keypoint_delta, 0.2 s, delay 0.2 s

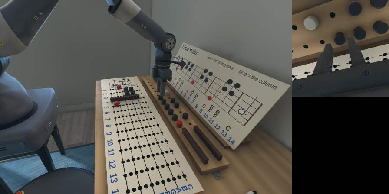R 73 339 633, -1 100 -1, 27 0 -96, 30. Base. Camera 383, 1 50 86, 100 -1 0

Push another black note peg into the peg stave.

R502501501501501500501501500 B500500500
